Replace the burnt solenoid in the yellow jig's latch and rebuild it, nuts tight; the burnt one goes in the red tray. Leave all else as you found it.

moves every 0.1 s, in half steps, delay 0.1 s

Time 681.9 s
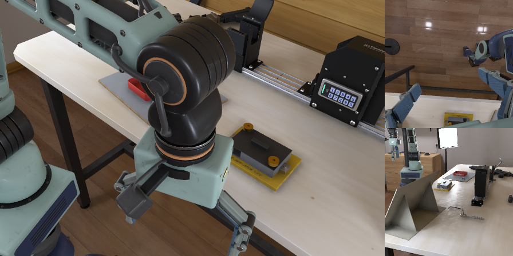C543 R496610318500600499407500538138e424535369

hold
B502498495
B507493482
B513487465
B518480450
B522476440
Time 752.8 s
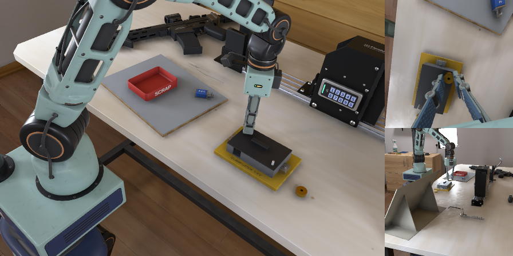C543 R542653425500600499500501600023e476543383

R499494498503398501500e509508470
R499492498503398501500
R499492498503398501500
R499492498503396501500e512510467
R501490497503396501500e515512463
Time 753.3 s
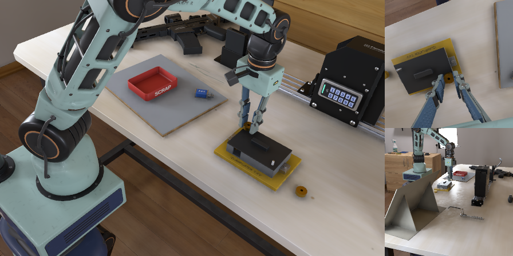C543 R542653426500600499424501565023e479545378

R501490497503398501500e514514466
R501490497503398501500e514516466
R501490497502398499500e516518465
R501488497502398499500e517518464
R501488497502398499500e519522464
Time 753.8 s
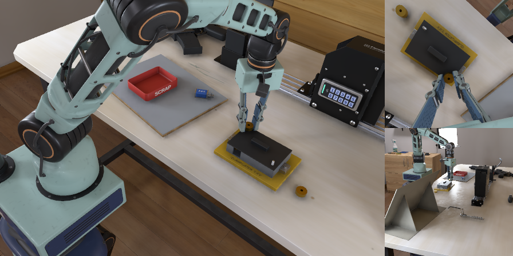C543 R541653426500600499407500463023e485551367

R501488497502398499500
R501498497500398500500
R501502497500420500500
R500502500500462500500
R498502501
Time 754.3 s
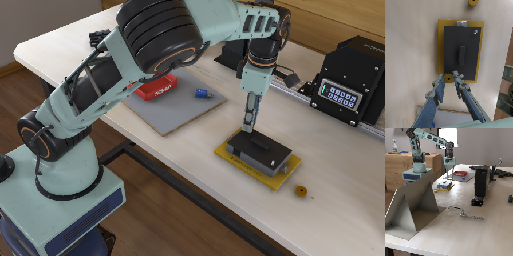C543 R542651425501600500465500406023e488556360

hold
R498502501501500502500
hold
hold
R500498500500500500500
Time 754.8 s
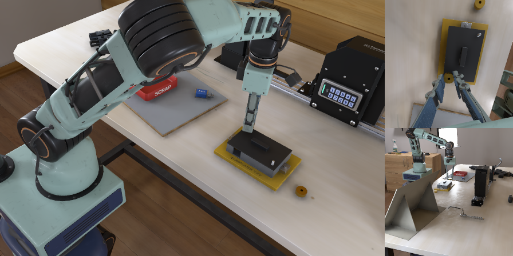C543 R542651425500600500466500406023e489556360

R500494500
R500484500
R499474503
R498472510500502500500
R496476517500504500500
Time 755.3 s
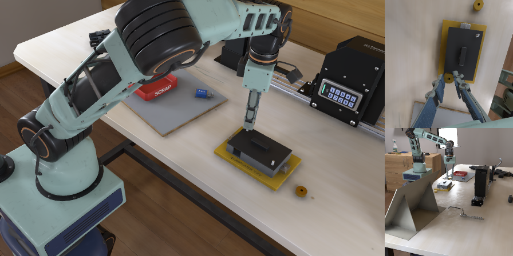C543 R541647426500600500466500406023e487554361

R491488530500508500500
R488502542500510500500
R484520559500514500500
R483534568500516500500e529512542
R483548562500516500500e532518541
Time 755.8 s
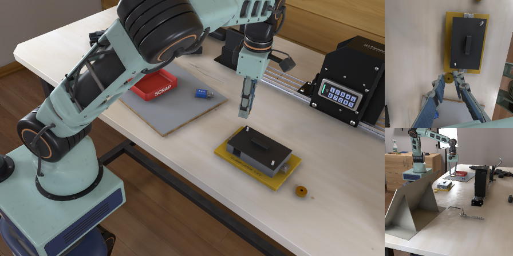C543 R538648437500600500457500410023e491555369

R485556552500512500500e531520537
R489554540502508499500
R492548527502506499500
R496538510
R499528503500502500500
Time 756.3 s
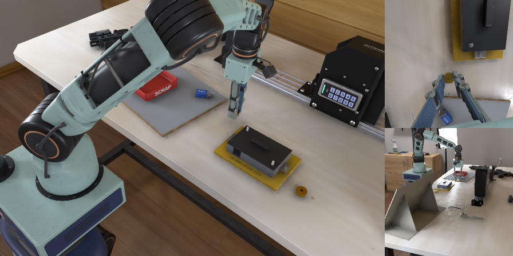C543 R535662448500600500449500414023e497560377

R500518500
R500510500
R500504500
hold
hold
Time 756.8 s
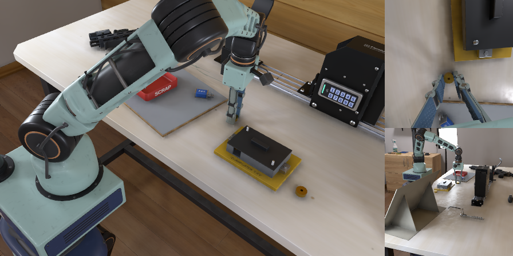C543 R535666448500600500449500414023e498560377

R500502500500500500514
hold
hold
hold
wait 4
R500496500
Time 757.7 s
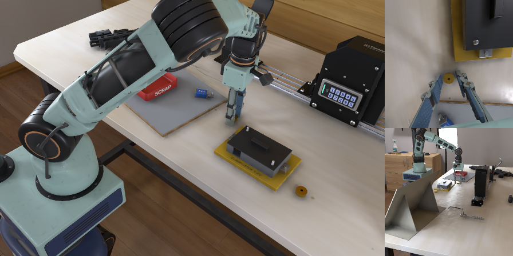C543 R535666448500600500449500414037e498560377

R500488500
R500476500500500500492
R501462497
R504450490
R507442475500502500500
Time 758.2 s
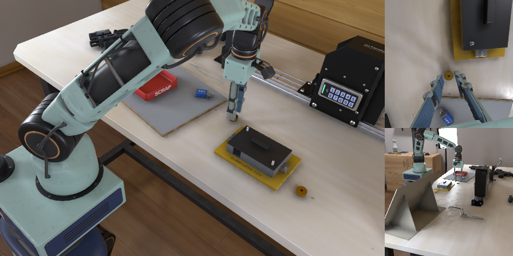C543 R536658448500600500449500414029e495557376

R515442453500508500500e470480465
R524450429500510500500
R531464409501514502500
R532480397501516502500
R532496397498516501500
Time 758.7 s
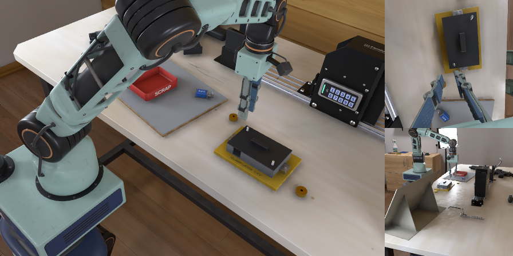C543 R541646430500600501441501419029e487553367

R529508409498514501500
R523514432498510501500
R513512455500506500500
R507508475
R502504490
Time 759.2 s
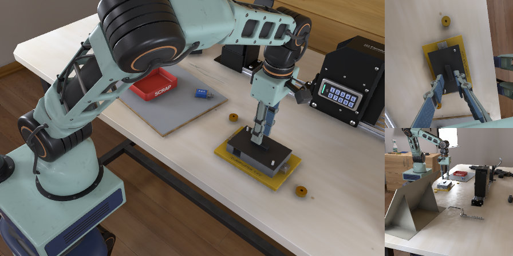C543 R547648410500600501433500426029e482552357

hold
hold
hold
R500506500e506504498
R500514500e507506497
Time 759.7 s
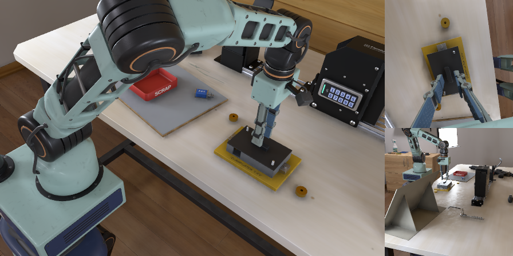C543 R547649410500600500433500426029e482552357

R500520500e508506499
R500524500499500498500e508508499
R501520502
R500512500
R500504500
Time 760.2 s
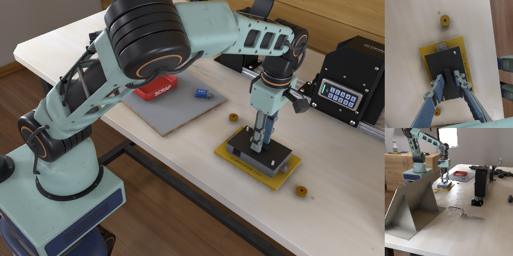C543 R547654410500600500433500426029e484554356

R500502500
R500500500500500500470
R500500500
hold
hold
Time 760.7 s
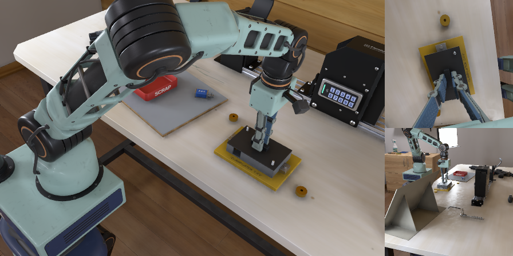C543 R547654410500600500433500426013e485554356

hold
hold
hold
hold
R500496500
R500490500
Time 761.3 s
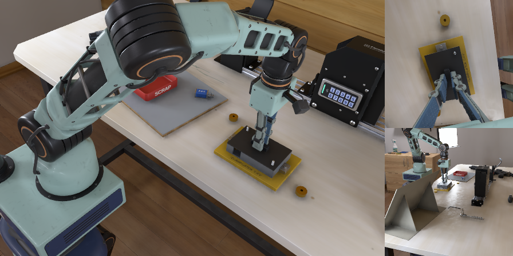C543 R547654410500600500433500426013e485554356

R500482500
R500474500
R501464502
R505460507
R515470520
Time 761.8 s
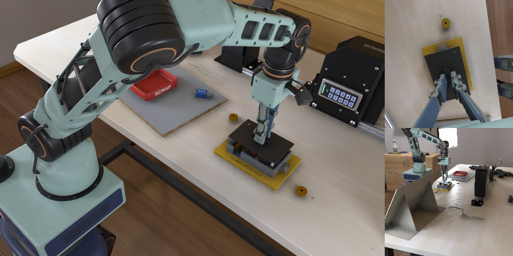C543 R547646411501600500433500426013e482552357

R529482538
R546492557
R558498569
R560504574500502500500e568546553
R554510571e559546553
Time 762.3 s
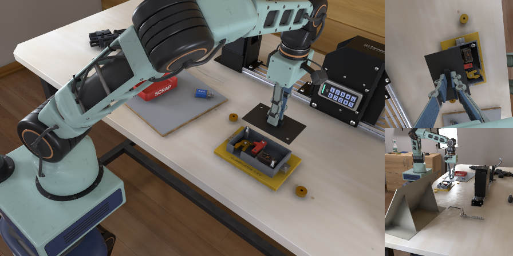C543 R560644426499600500433499426013e496560368

R542520554e545538544
R528534536
R516548517
R507556506
R500554500
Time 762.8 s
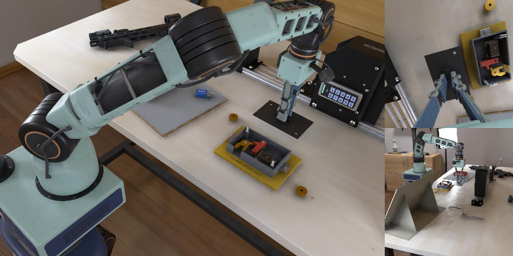C543 R567655435500600500433500426013e505569375

R500546500
R500538500
R500530500
R497518499
R497510499
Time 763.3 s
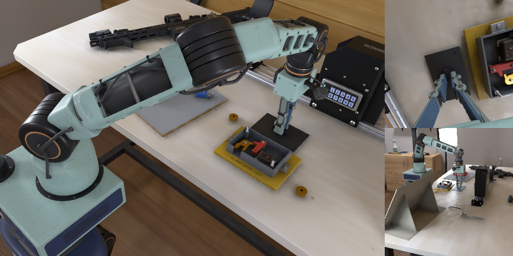C543 R567665435500600500433500426013e507572375

R500504500
hold
hold
R500504500500500500513
hold
hold
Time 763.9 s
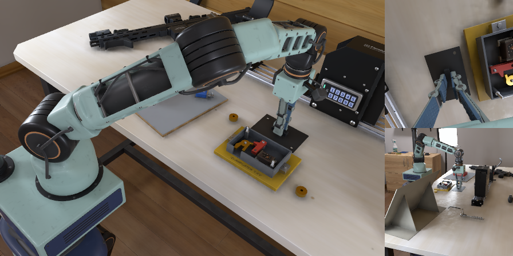C543 R567665435500600500433500426020e507572375

hold
hold
hold
R500496500
R500490500
R500478500500500500509
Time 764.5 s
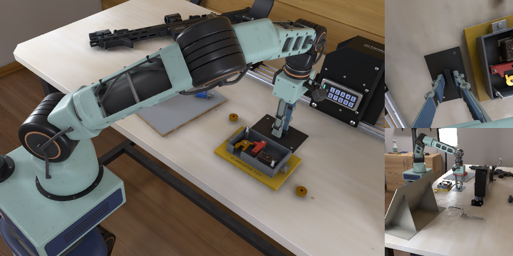C543 R567665435500600500433500426026e507572375

R500466500e497494497
R497454497500510500500
R491446489500532500500
R480444478500558500500
R468452466499584503500
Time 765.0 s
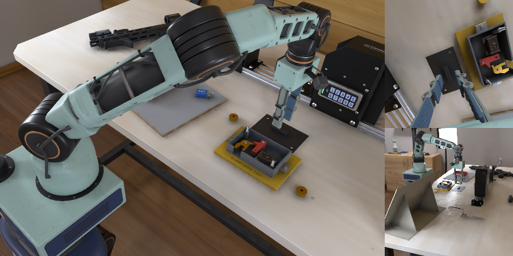C543 R565652432501600500417501444035e501564374

R457468455499600503500
R449484446498608501500e433440485
R446492445498608501500
R453498451501606502500
R465504465501592502500
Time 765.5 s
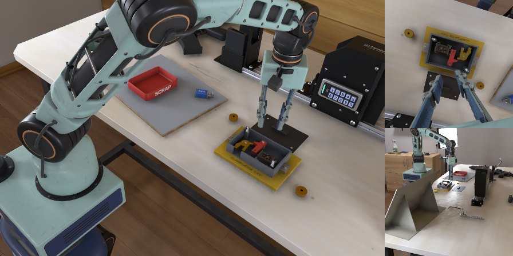C543 R552647419501600500408501539035e483548372

R476512475499566503500
R488518488499538503500
R496524495501516502500
R499524498
R500518500
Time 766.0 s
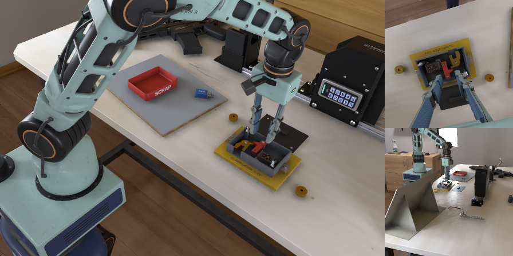C543 R548652415500600500426500568035e480546374

hold
R500502500
hold
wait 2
R501506502
R501512502
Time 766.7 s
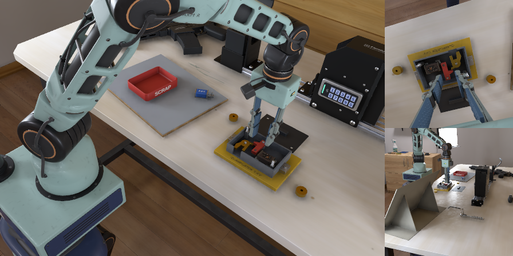C543 R549654416500600500426500567035e481547374

R500520500e511508495
R498524501e513508495
R500520500e510506498
R500510500e504504500
Re502502499
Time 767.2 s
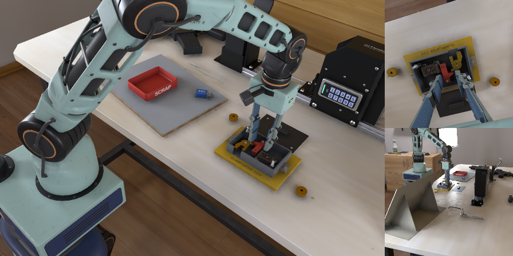C543 R549658416500600500426500567035e483548373

R500502500
hold
hold
R499500498498498501465
hold
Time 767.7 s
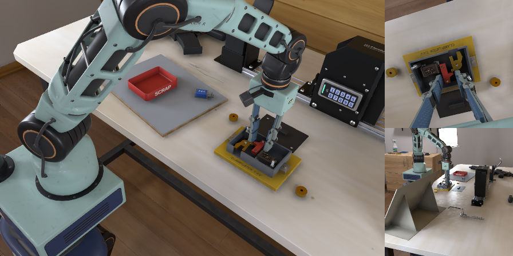C543 R548659416500600500426500567032e484549373

R500500500500500500500
hold
hold
hold
hold
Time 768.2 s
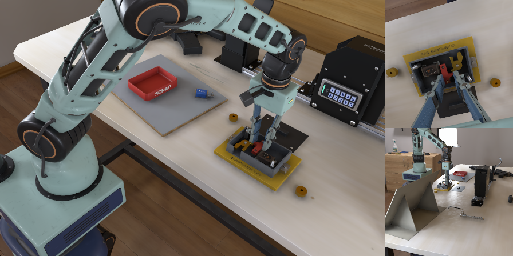C543 R548659416500600500426500567025e484548373

hold
R500496500
R500490500
R500482500
R501474502
R501464502
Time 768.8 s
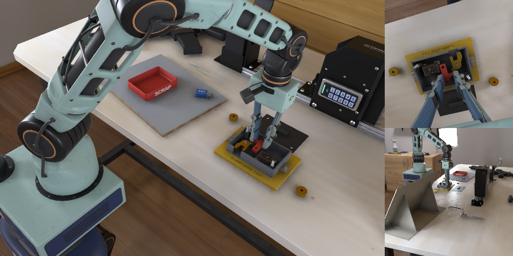C543 R548655416500600500426500567025e482547373

R498456501
R493458505
R486464513
R470478526
R451490543
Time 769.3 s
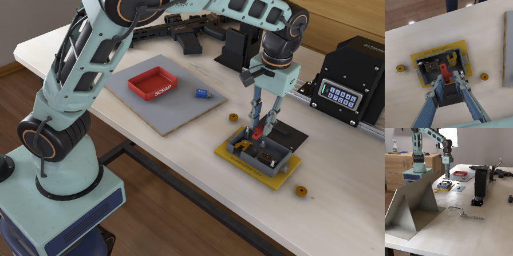C543 R546646418500600500426500567025e477544374

R435500556e467482520
R424506563e468484522
R429520558e479488522
R444534548e494496518
R463550531e514506512
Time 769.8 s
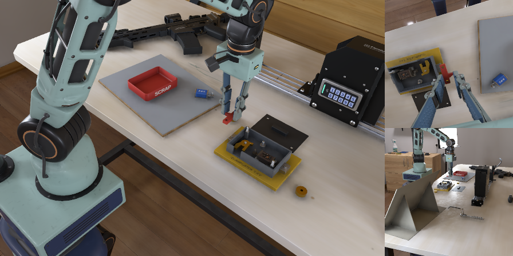C543 R527649434500600499426501567025e470540382

R479558518e527512506
R491554508e529514503
R498546501e525514502
R500538500e520512502
R498530501e517508504
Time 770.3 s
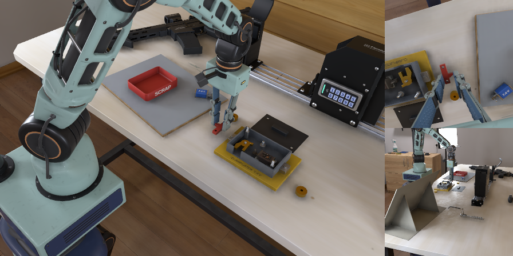C543 R524663437500600500426500567025e477543383

R500518500e512504502
R500510500e506504499
hold
hold
hold
R500504500500500500513
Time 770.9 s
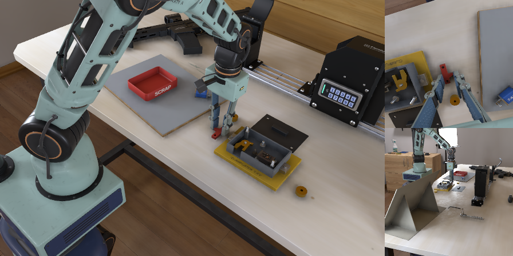C543 R524666437500600500426500567025e478544383

hold
hold
R502502499
R502498499
R502494499
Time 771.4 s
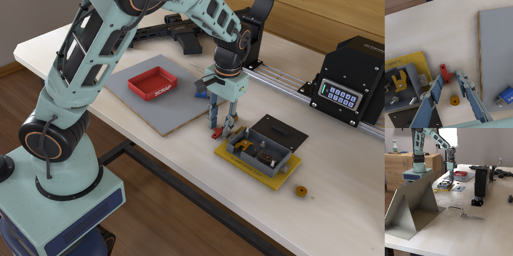C543 R524666436500600500426500567038e478544383

R500482500
R500468500
R503456497500494500492
R509446490500484500500
R517444478500464500500
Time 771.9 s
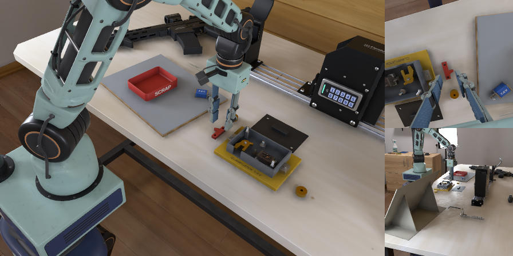C543 R525658436500600500423500564033e474542382

R529448461500440500500
R546458444500420500500e505506455
R557472430500410500500e521516441
R564486421500404500500e531526435
R565496418500404500500
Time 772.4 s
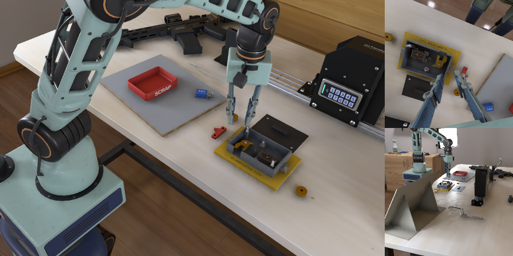C543 R538646420500600500400500493030e474544369

R561500424500406500500
R551502437499412498500
R537508454499428498500
R524518470499450498500
R513524484500472500500
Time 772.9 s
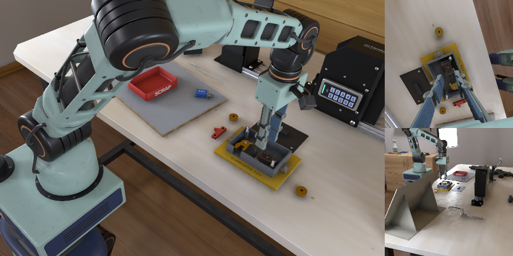C543 R550648404500600500430500429030e482552355

R505526496e514516487
R502522499499498498500
R500516500
R500508500
hold
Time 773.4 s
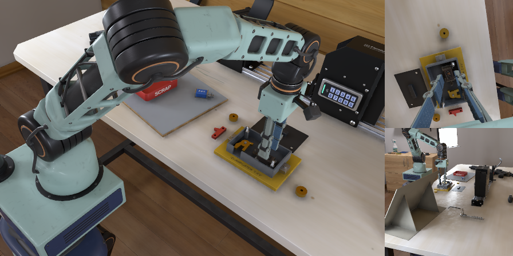C543 R551653403500600500433500425030e484555354

hold
hold
R498506501
R497514499
R499520498
R500524500
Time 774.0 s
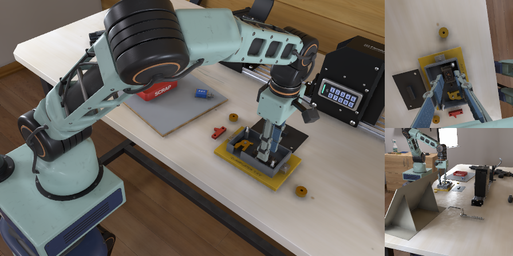C543 R550655403500600500433500426030e484555354

R501520502
R500512500
R500506500
hold
hold
R500502500500500500469
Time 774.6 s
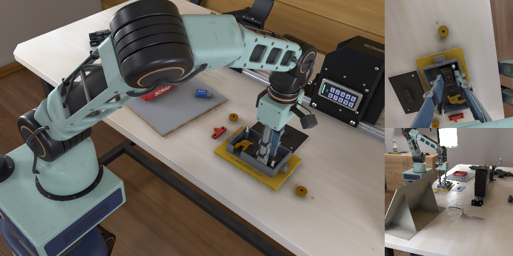C543 R551659403500600500433500426030e486556354

hold
hold
hold
hold
hold
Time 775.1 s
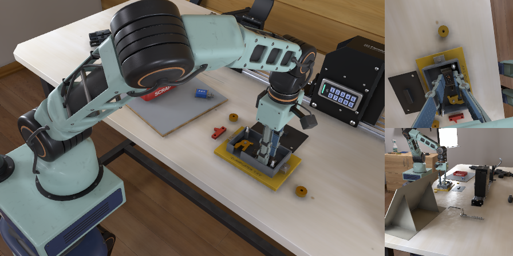C543 R551659403500600500433500426023e486556354

hold
hold
R500496500
R500490500
R500480500
R500472500
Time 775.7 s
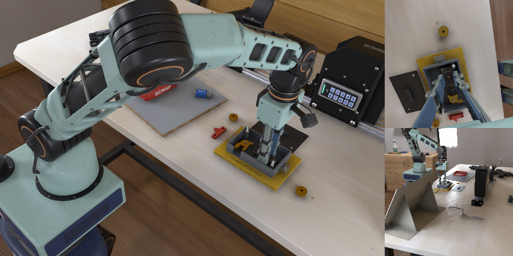C543 R551657403500600500433500426022e485556354

R500462500
R498454501
R496450502
R493450505e486490502
R483456520501498502500e485488506
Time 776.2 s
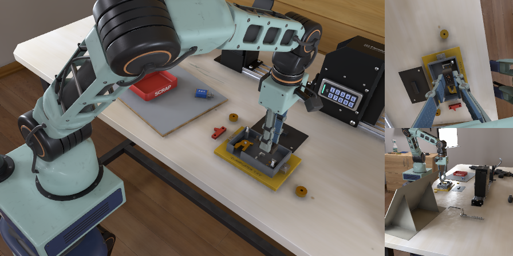C543 R550644404501600500433500426022e480552355

R467470536501496502500e482482514
R449484554500494500500e479478522
R436494569500492500500e479478526
R428498576500490500500e480478530
R425498580500486500500
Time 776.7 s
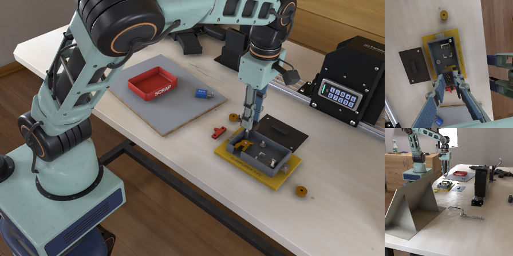C543 R536640420501600500438500421022e475546361

R422500583501484502500
R422500583501482502500
R424500582501480502500
R423498580501480502500
R423498580501478502500
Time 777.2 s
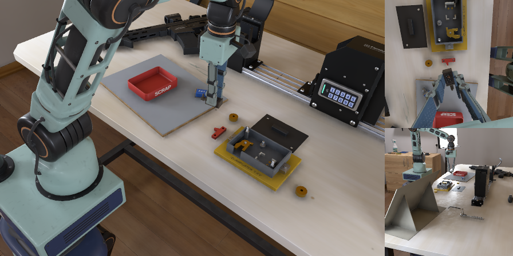C543 R515640442500600499453500412022e472542371

R423500580501478502500e511500537
R424500582501480502500e514502542
R424500582502482499500e513502547
R423500580502484499500e513504551
R423502580501486502500
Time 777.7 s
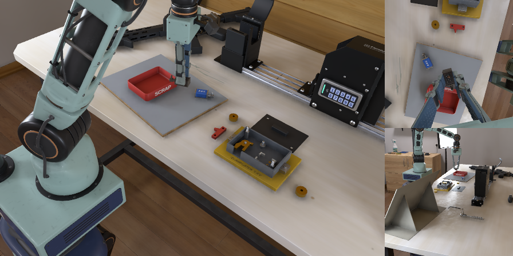C543 R494640465501600499470499405022e475542384

R427506579501490502500
R434514574503492501500
R446526558503492501500
R461536541
R480536524
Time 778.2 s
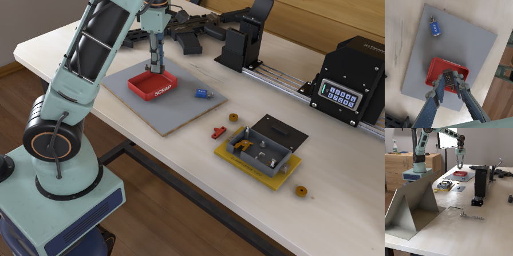C543 R478645482500600499477499403022e478545398

R491530510
R498520501
R502512499500498500500
hold
R500500500
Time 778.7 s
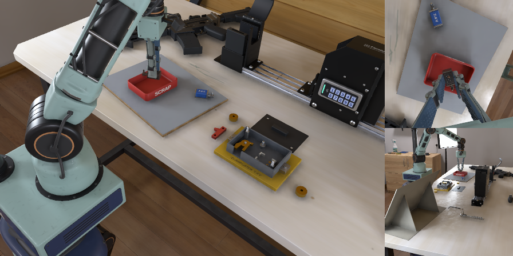C543 R476651484500600500478499402022e481548403

hold
hold
R502506499
R504514500
R504524500
